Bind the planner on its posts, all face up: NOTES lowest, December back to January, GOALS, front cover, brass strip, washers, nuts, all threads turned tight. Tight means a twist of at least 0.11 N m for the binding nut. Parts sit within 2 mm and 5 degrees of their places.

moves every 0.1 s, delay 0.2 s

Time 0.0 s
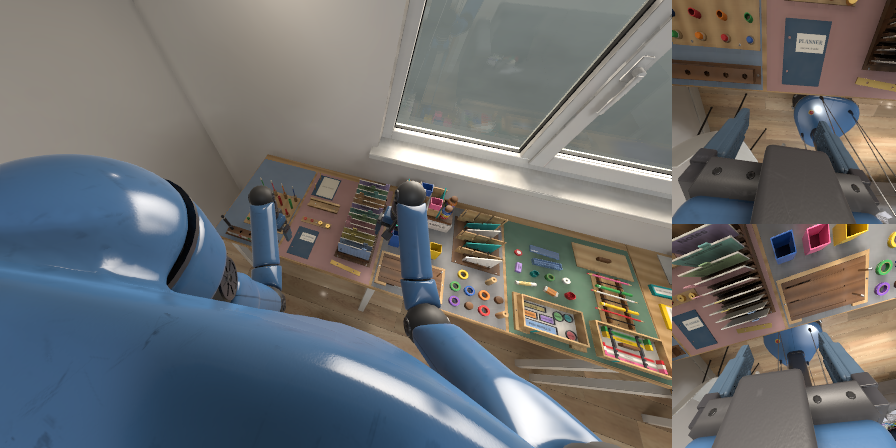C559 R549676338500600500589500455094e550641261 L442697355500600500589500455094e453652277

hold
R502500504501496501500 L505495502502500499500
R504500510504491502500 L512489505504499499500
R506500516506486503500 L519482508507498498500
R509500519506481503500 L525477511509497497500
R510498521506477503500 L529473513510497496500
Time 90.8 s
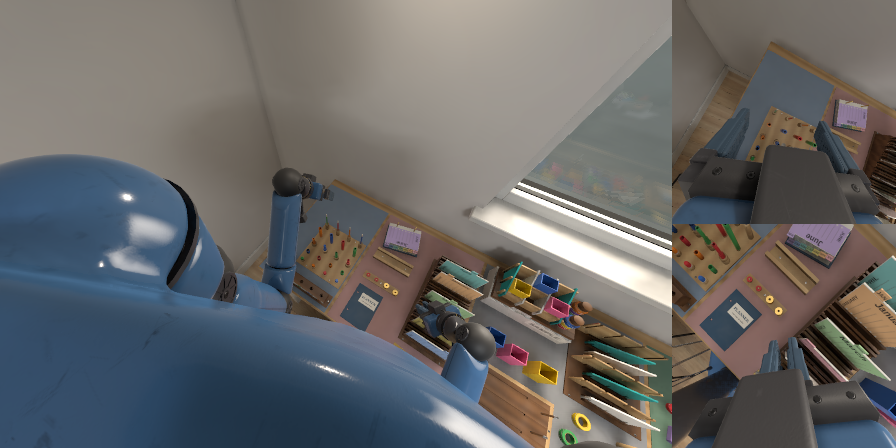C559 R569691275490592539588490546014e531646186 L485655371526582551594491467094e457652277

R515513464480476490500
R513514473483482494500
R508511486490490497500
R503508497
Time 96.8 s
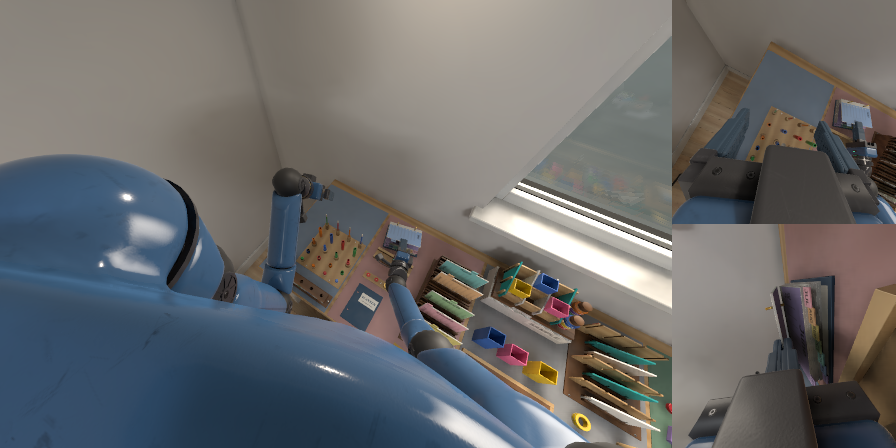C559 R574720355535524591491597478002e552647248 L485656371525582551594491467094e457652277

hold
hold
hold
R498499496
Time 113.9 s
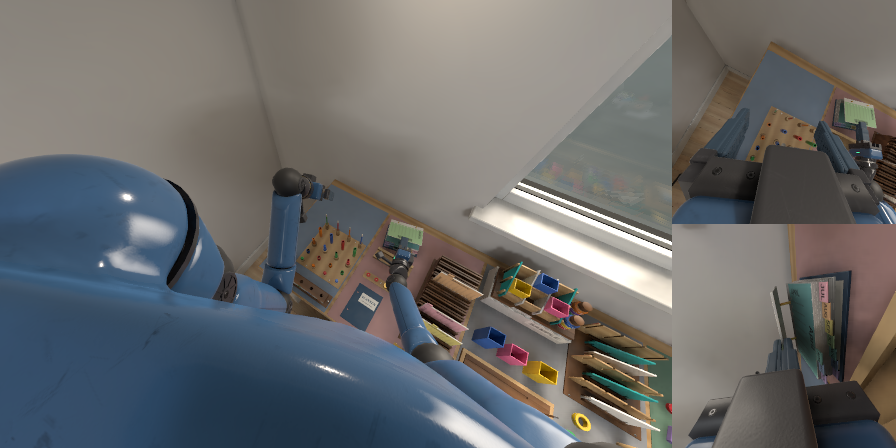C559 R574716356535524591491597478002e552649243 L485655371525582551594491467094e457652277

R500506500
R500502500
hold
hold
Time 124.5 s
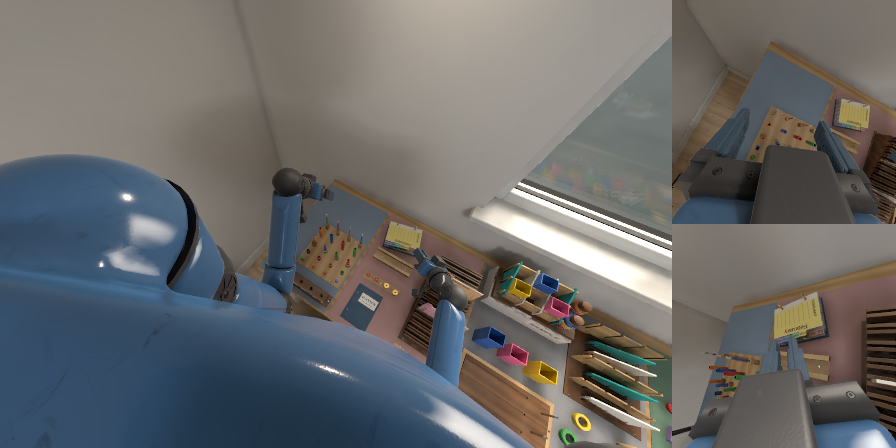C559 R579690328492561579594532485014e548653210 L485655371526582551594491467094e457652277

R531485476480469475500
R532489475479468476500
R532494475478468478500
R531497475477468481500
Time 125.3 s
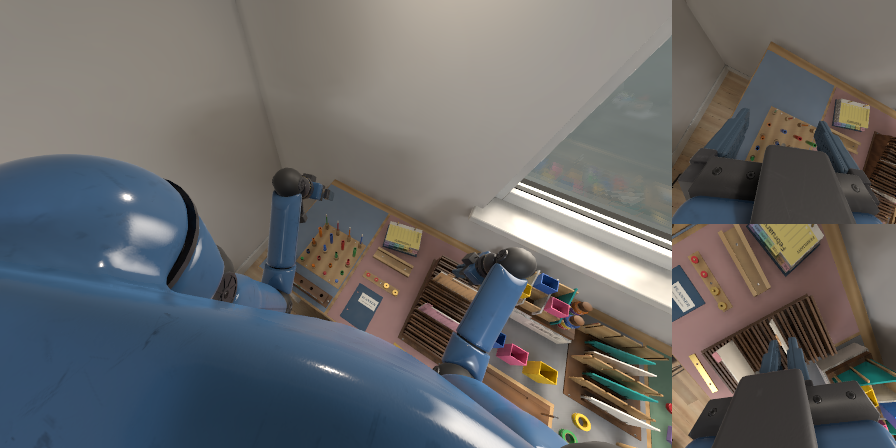C559 R606684303497599512568493573014e563650233 L485655371525582551594491467094e457652277

R509508492490489497500
R503506498
R500503501
R499501501
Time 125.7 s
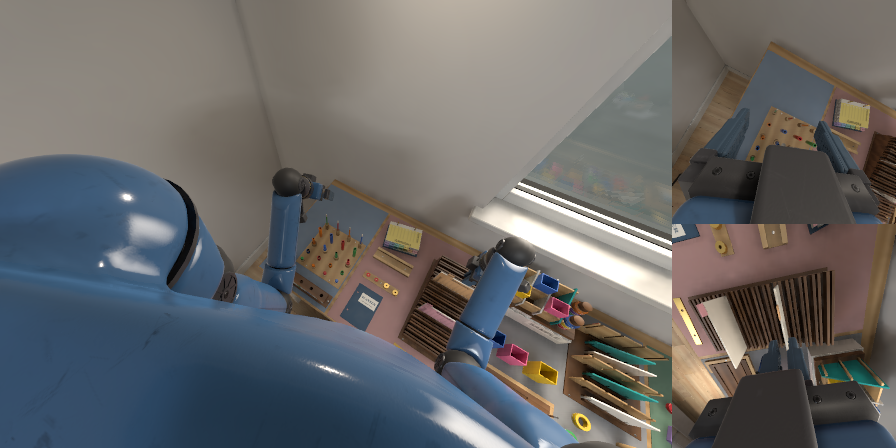C559 R609687300500600500557501582014e566649237 L485656371525582551594491467094e457652277

hold
hold
R500506500
R500513500
R500519500
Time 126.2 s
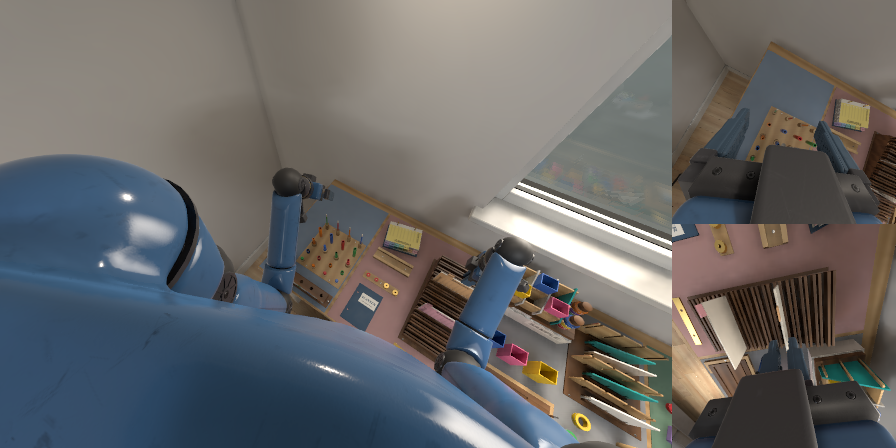C559 R609687301500600500557500582014e565649237 L485655371525582551594491467094e457652277

R500520500
R500516500
R500509500501500499486
R500504500
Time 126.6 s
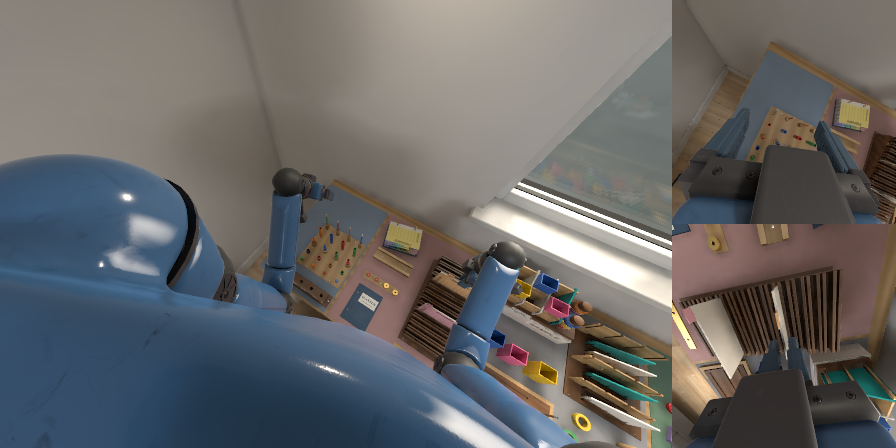C559 R609696301500600500557501582014e565650236 L485655371525582551594491467094e457652277

R500501500500500500500
hold
hold
hold
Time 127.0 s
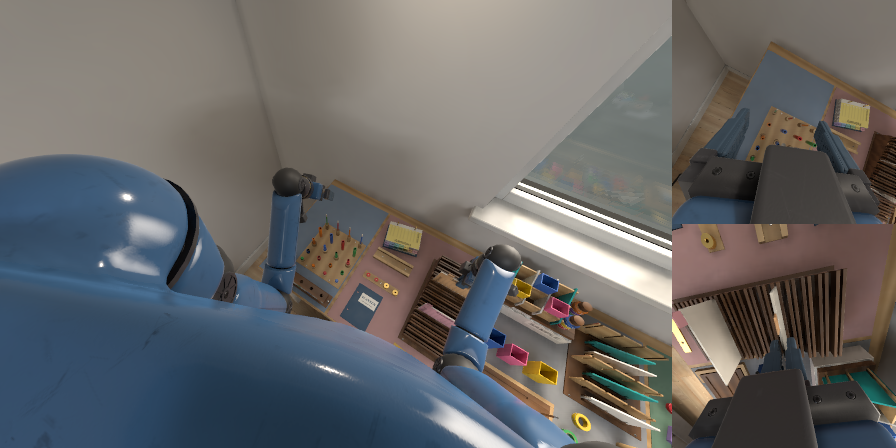C559 R609697301500600500557500582002e564650235 L485655371525582551594491467094e457652277

R500499499
R500494499
R500488500
R500481500
R499477501501502501500
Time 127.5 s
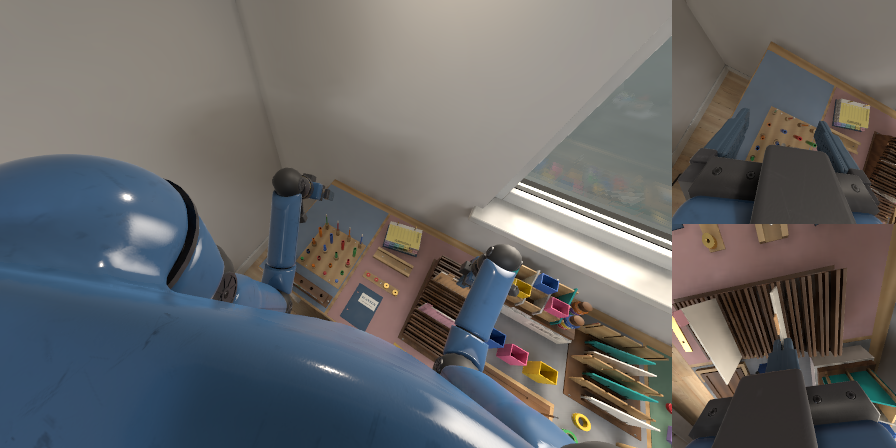C559 R609696300500600500557500582002e564650235 L485655371525582551594491467094e457652277

R494477506504509503500
R488479511509517506500
R483482516512525510500
R480485520514530514500
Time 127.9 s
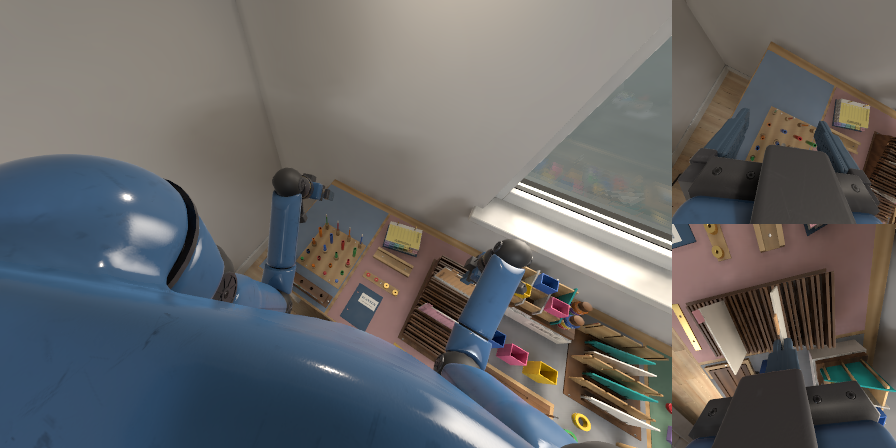C559 R607686302498600505565498576002e565650236 L485655371525582551594491467094e457652277

R477489524515533517500
R476494527516536519500
R475500530516536521500
R475506532517535523500
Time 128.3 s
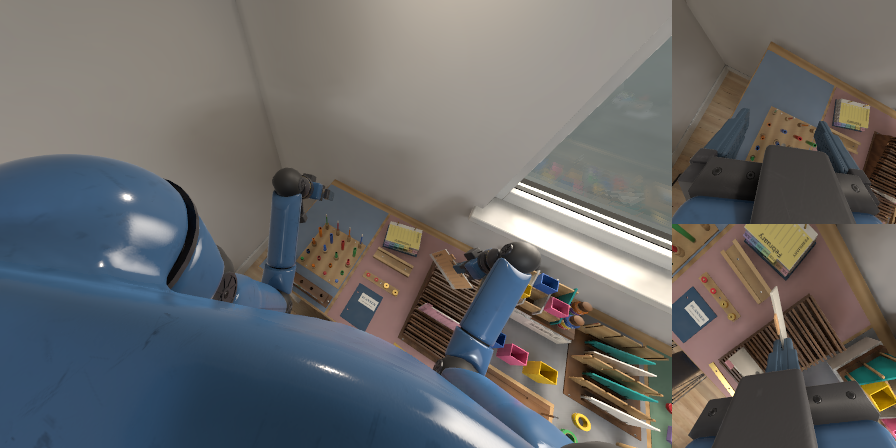C559 R598681312485594531592502538002e562651232 L485655371525582551594491467094e457652277

R476513534517535524500
R478518535518534524500
R479521535519533524500
R480524534519533525500
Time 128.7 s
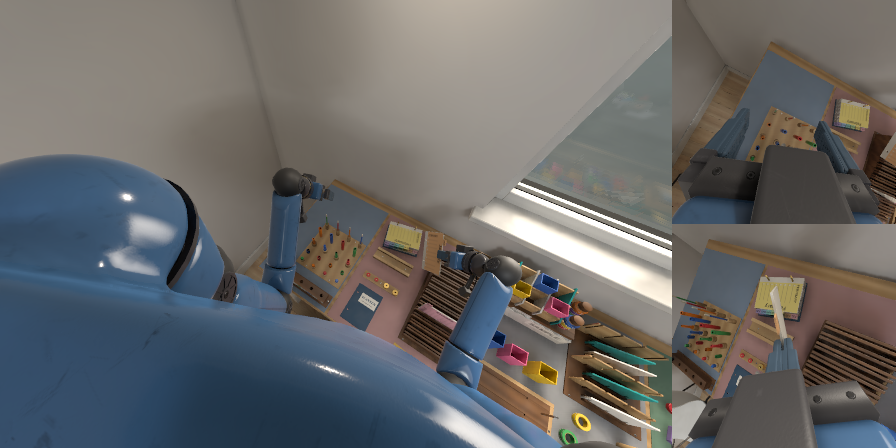C559 R588684327481576563594532490002e555653223 L485655371525582551594491467094e457652277

R482525531518532527500
R484525528518532527500
R486525525517531527500
R487524522516530526500
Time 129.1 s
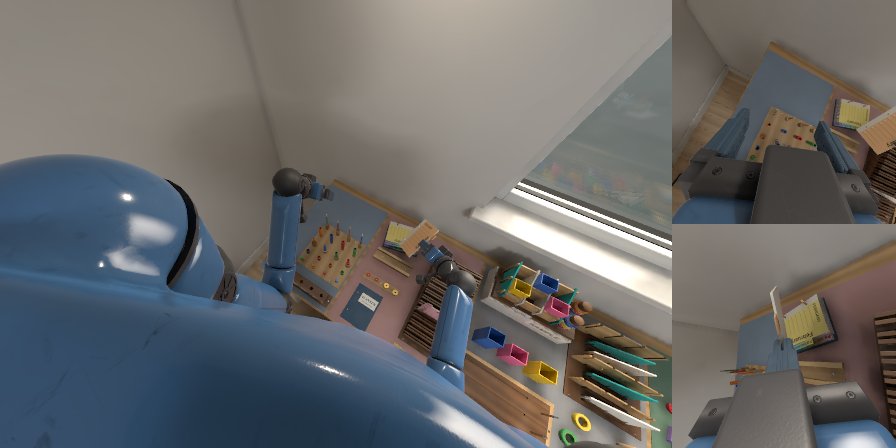C559 R579696343497545589556574464002e552653218 L485655371525582551594491467094e457652277

R490523519515528525500
R491521516513526523500
R493518512510522519500
R495516509508517514500
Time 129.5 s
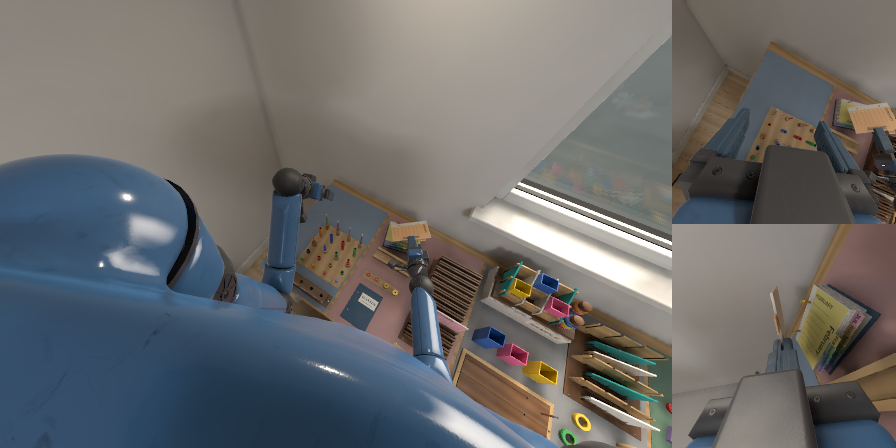C559 R575704351521528594514594468002e552652227 L485655371525582551594491467094e457652277

R498511506504509507500
R501506504501503502500
R501503502
hold
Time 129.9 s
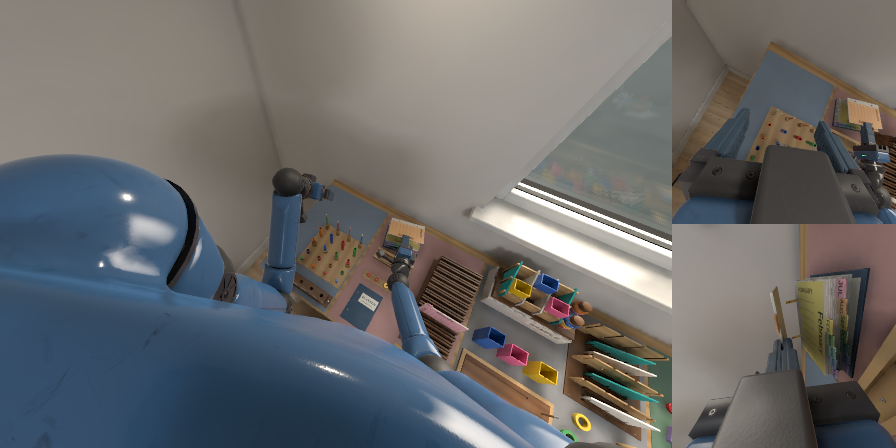C559 R574710355535524590491597477002e552650236 L485656371525582551594491467094e457652276

hold
hold
R500502500
R500505501
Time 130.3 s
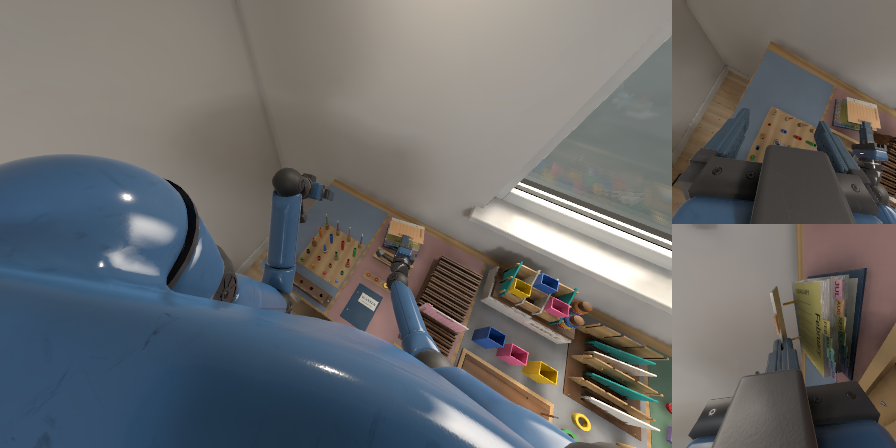C559 R574711356536524590491597477002e551650237 L485655371525582551594491467094e457652277

R500506501
R500507500
R501511499
R501513500500500500523
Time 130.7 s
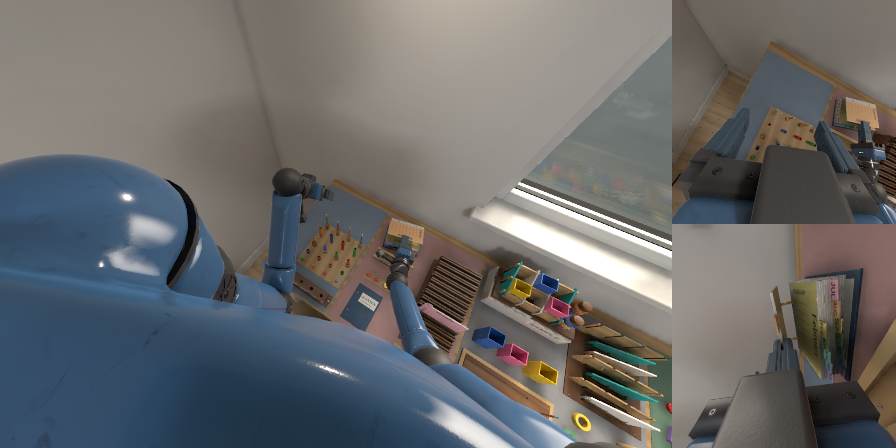C559 R574713356536524590491597477002e552650240 L485655371525582551594491467094e457652277

R500509500
hold
hold
hold
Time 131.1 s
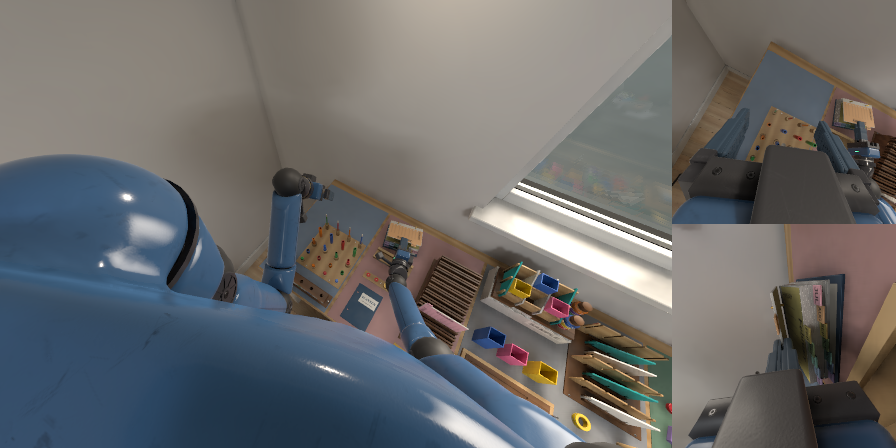C559 R574717356536524590492597478007e552648244 L485656371525582551594491467094e457652277

hold
R500500499
R498499496
R496497491
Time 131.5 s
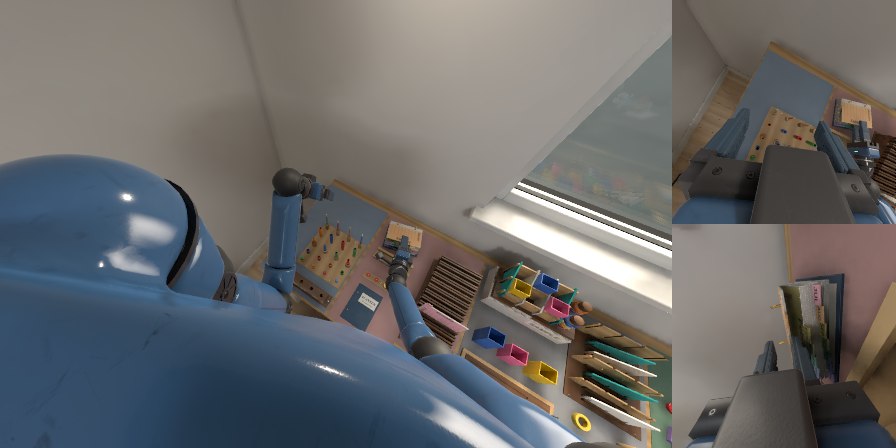C559 R574717355536524590491597477025e552648244 L485655371525582551594491467094e457652277

R494495484
R493493478500498499489
R493490476496493493500
R494486478493487485500
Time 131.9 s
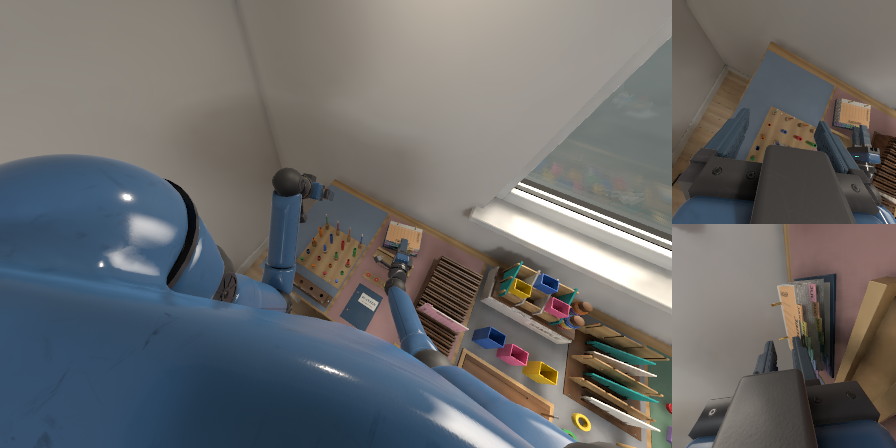C559 R572716349535524591492597477025e551651233 L485656371526582551594491467094e457652276

R497483479490481478500
R499481478488477474500
R501481478487476472500
R503482478487476472500
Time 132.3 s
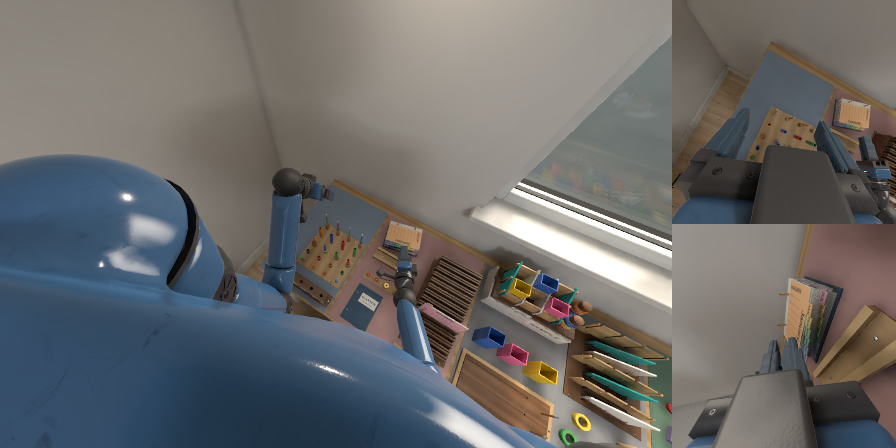C559 R570709339518531593528589465014e551653215 L485655371526582551594491467094e457652277

R505481475486474472500
R508481471484472472500
R511482467483471471500
R514484464483470471500
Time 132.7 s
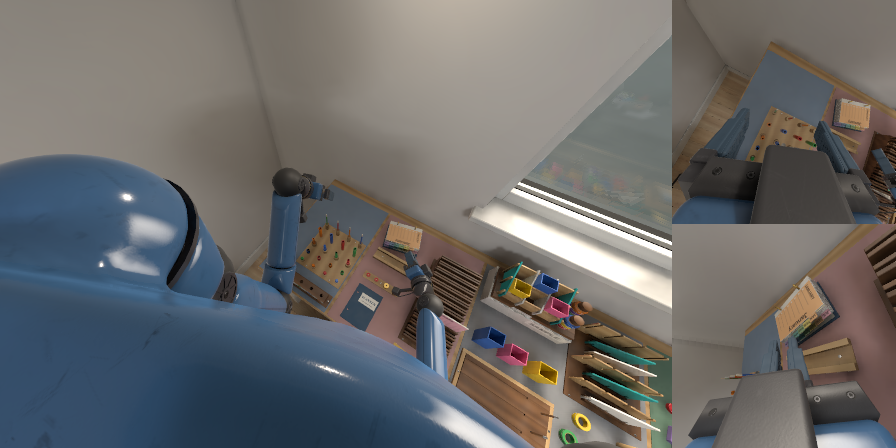C559 R572701328499549587575558468014e547652204 L485655371526582551594491467094e457652277

R515485461482469472500
R516486459481469474500
R518487458481468475500
R518489457480467476500
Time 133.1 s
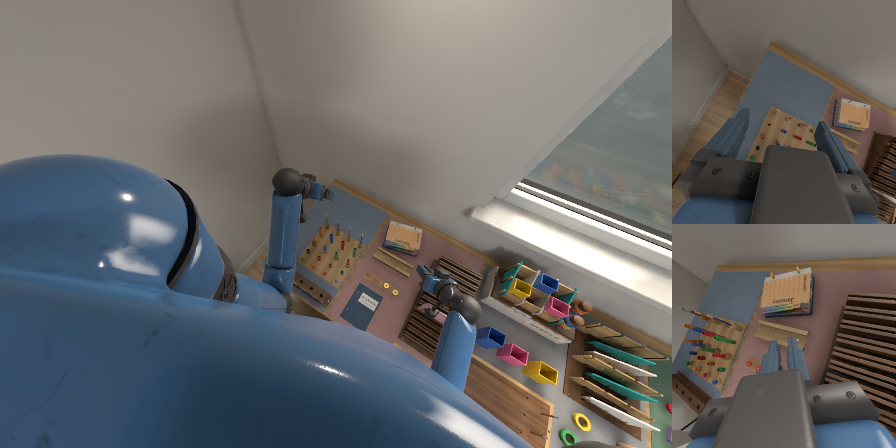C559 R579693308488577563599512505014e543652203 L485655371526582551594491467094e457652277

R517492457479467478500
R517494458479467480500
R516498460479468483500
R514502463479470486500
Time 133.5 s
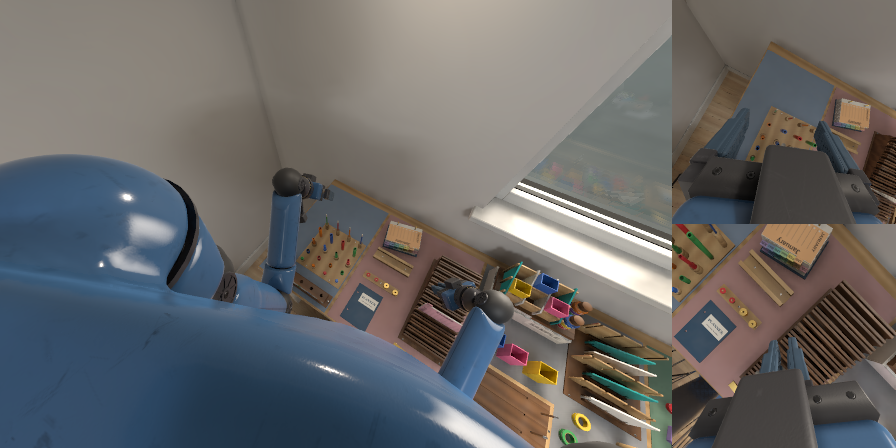C559 R587689289492595530584491553014e545652208 L485655371526582551594491467094e457652277

R511505469481474489500
R509507475483479492500
R506508485489487496500
R502507495495495498500
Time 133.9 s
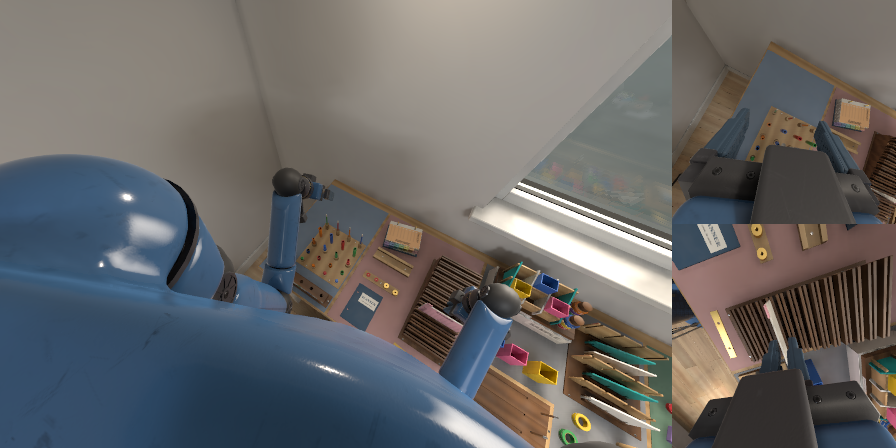C559 R591691276499600504561497579014e547653210 L485655371525582551594491467094e457652277

R500505499499499499500
hold
hold
R500506501
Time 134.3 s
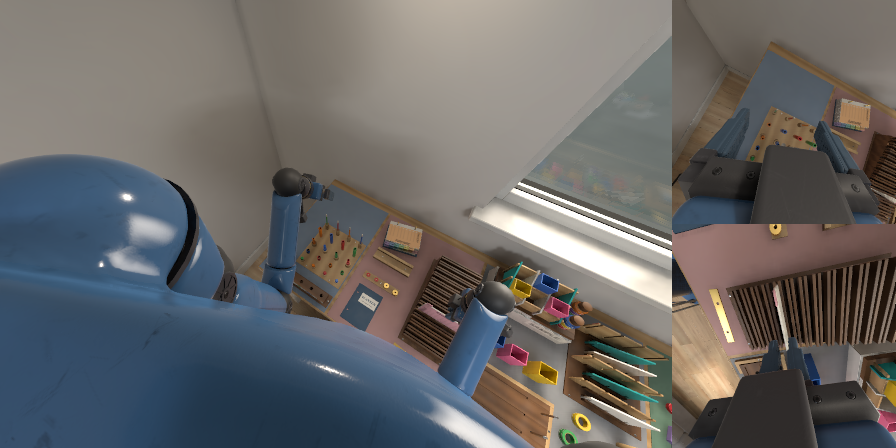C559 R591694275500600500557500582014e547653210 L485655371525582551594491467094e457652277

R500513501
R500518500
R500520500
R500516500
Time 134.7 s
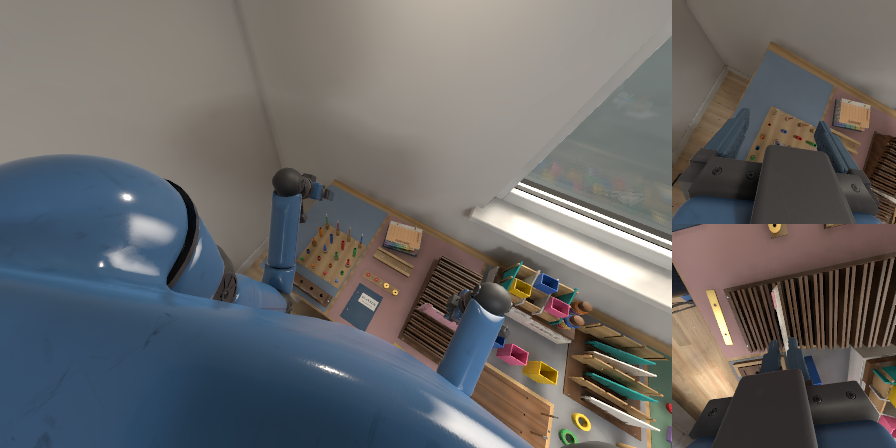C559 R591699275500600500557500582014e547653210 L485655371525582551594491467094e457652277

R500510500500500500486
hold
hold
hold
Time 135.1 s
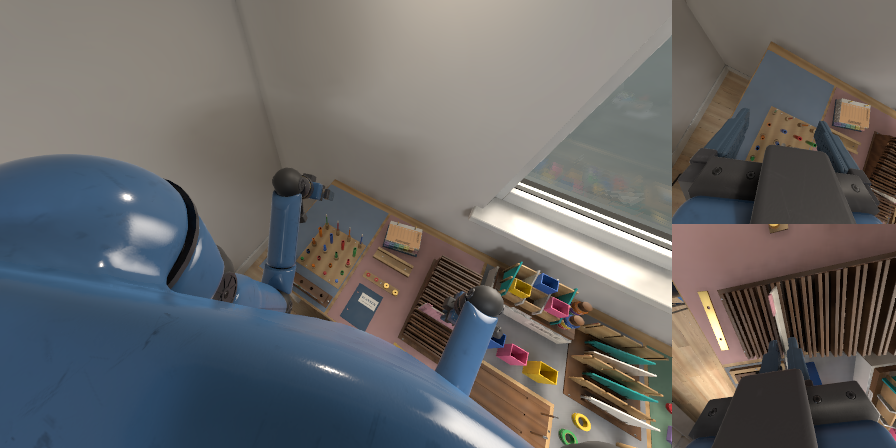C559 R591704275500600500557500582014e546653209 L485655371525582551594491467094e457652277

hold
hold
hold
R500494500
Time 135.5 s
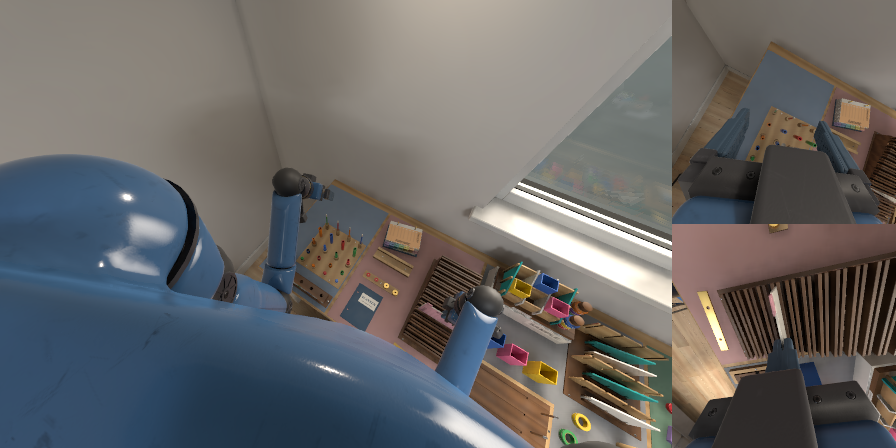C559 R591704275500600500557500582002e546653209 L485655371525582551594491467094e457652277

R500488500
R500481500
R499477501501501501500
R495476506505509504500
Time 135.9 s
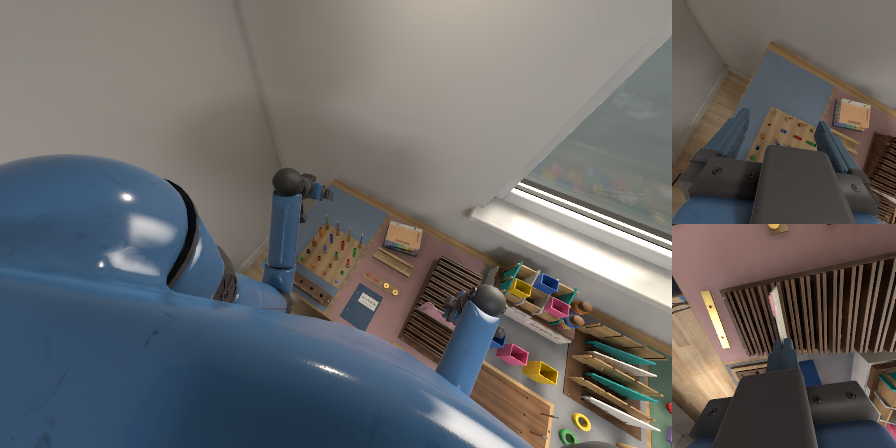C559 R591699275500600500557500582002e547653210 L485655371525582551594491467094e457652277

R490478513509517507500
R487481520512524511500
R484483525515529514500
R483487531516532517500
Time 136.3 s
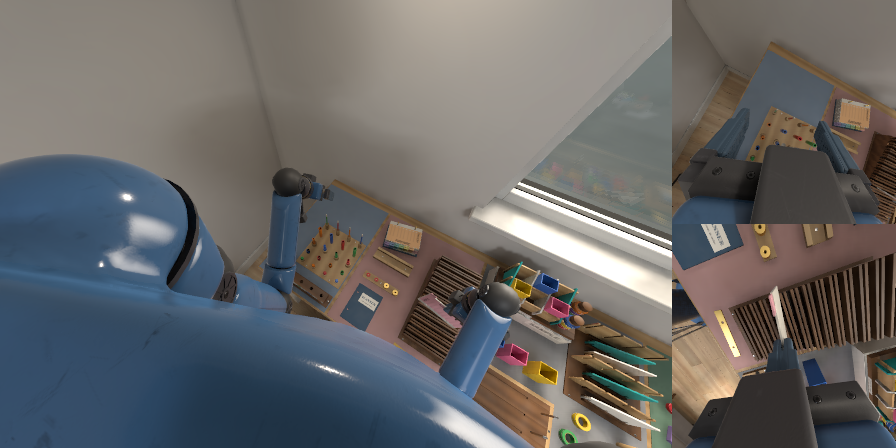C559 R587689280492599513575497566002e547653210 L485655371525582551594491467094e457652277

R482491535517534520500
R483497539517535522500
R484503544517535523500
R486509548517534524500
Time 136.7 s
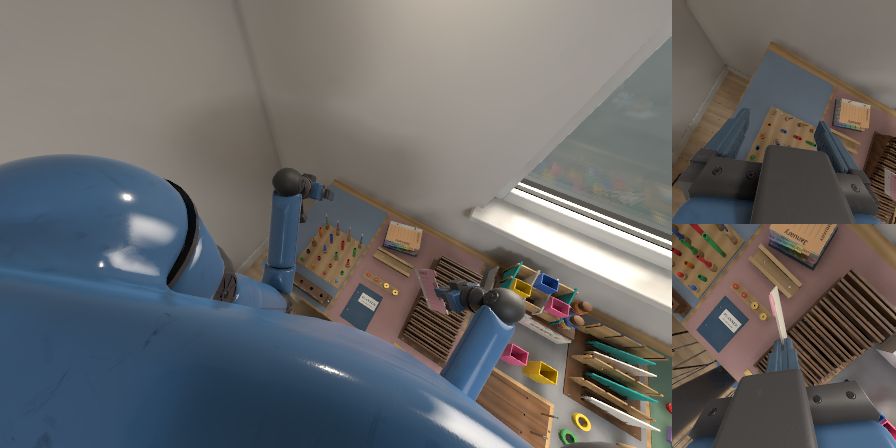C559 R580685296480587545597511522002e545652208 L485655371525582551594491467094e457652277

R488513549518534525500
R491516550518533526500
R493519550518532526500
R494521549517533526500
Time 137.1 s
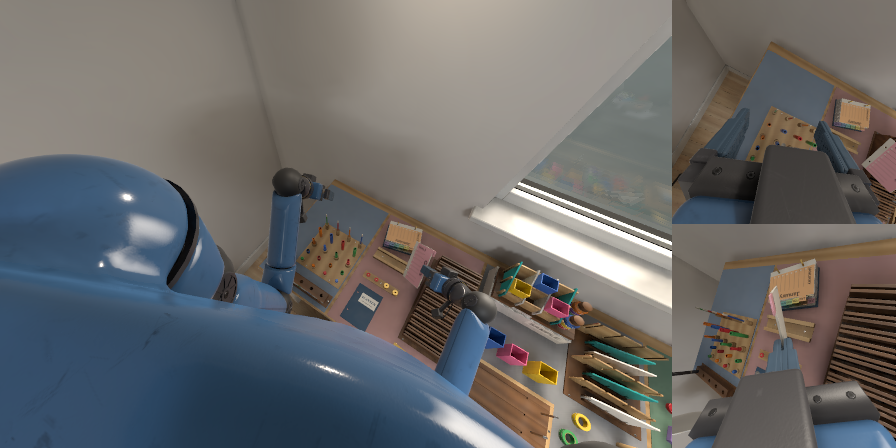C559 R575690318483564575586546480002e544652205 L485655371525582551594491467094e457652277

R495521546517532527500
R496521543516531527500
R498521540515530527500
R498520536514528526500
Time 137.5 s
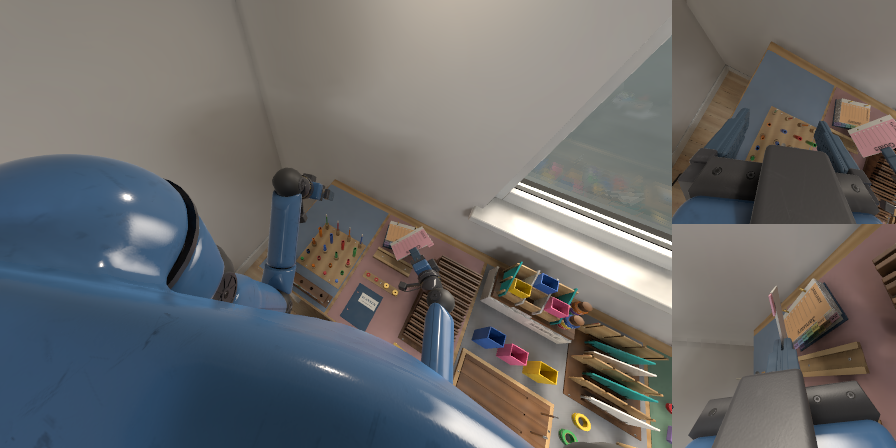C559 R574699338504538592545582464002e550653211 L485655371525582551594491467094e457652277

R499520530512526524500
R499518524510522519500
R499515519507517515500
R501510512504509509500
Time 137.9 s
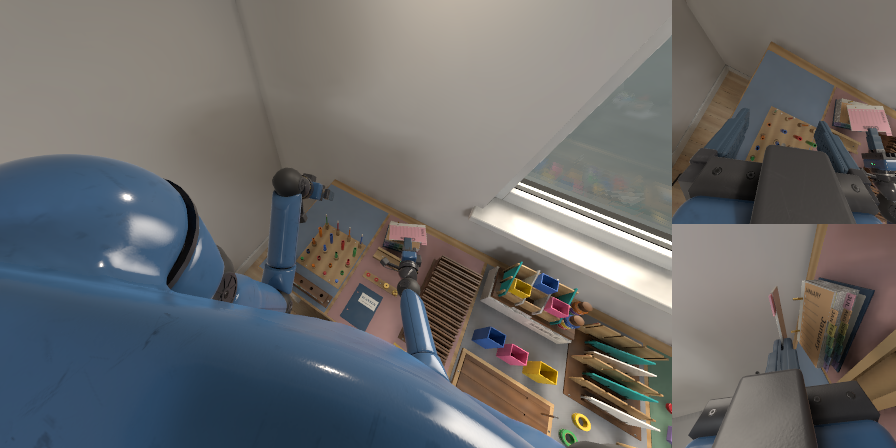C559 R574707352530525592501596474002e552652229 L485655371525582551594491467094e457652277

R502506505501503503500
R501503501
hold
hold
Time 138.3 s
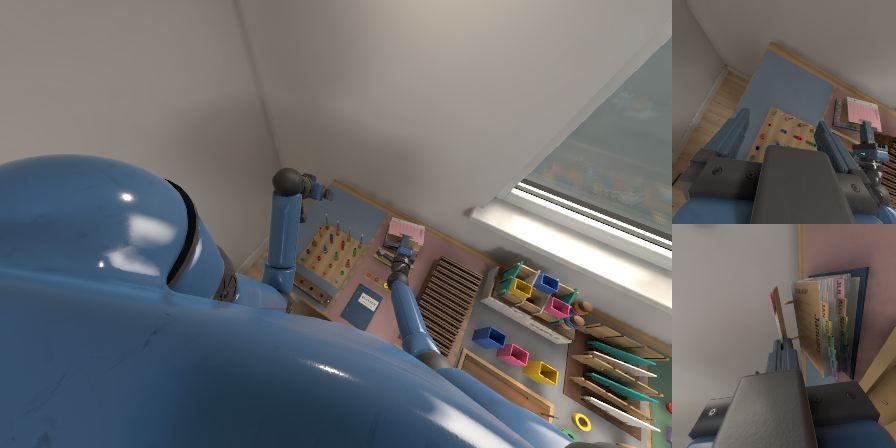C559 R574711355535525590491597477002e552650237 L485656371525582551594491467094e457652277

hold
R500503500
R500505500
R500506500
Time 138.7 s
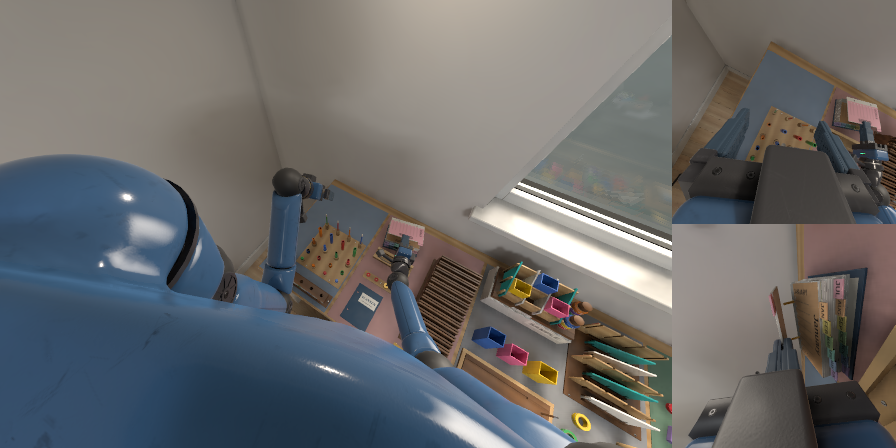C559 R574711355535524590491597477002e552650237 L485655371525582551594491467094e457652277

R500507500
R500510500
R500511500500500500523
R500507500
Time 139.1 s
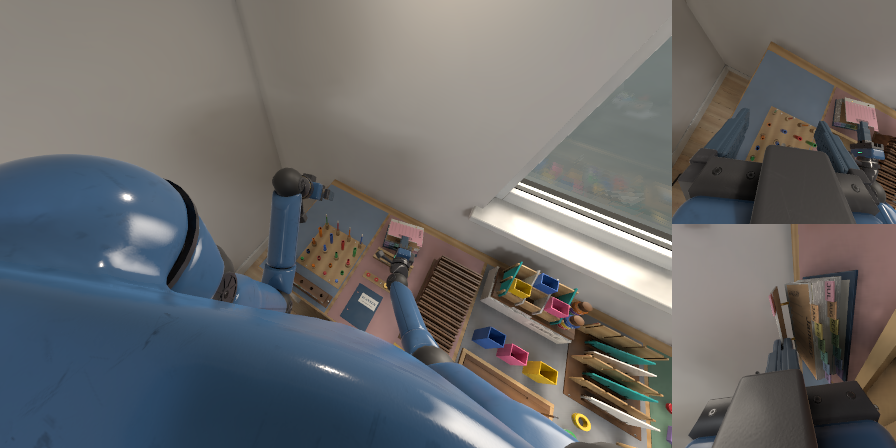C559 R574715356535524590491597477002e552649241 L485655371525582551594491467094e457652277

hold
hold
hold
hold
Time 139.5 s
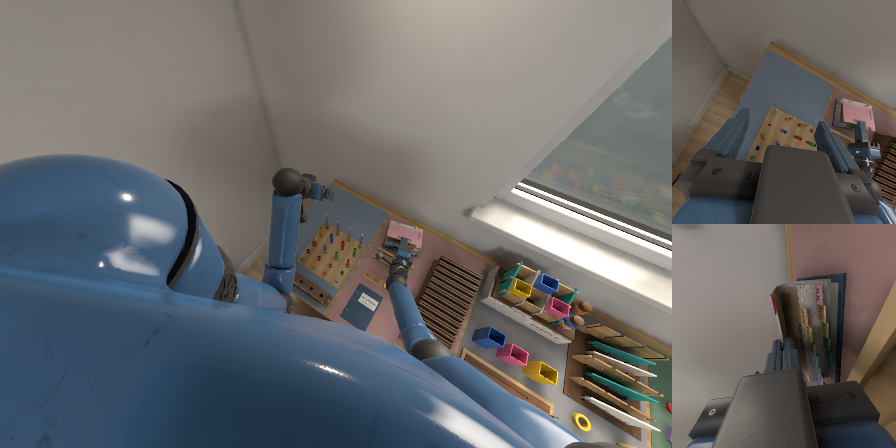C559 R574717355535524590491597477019e552649243 L485656371525582551594491467094e457652277

hold
R498499496
R496497490
R494496483
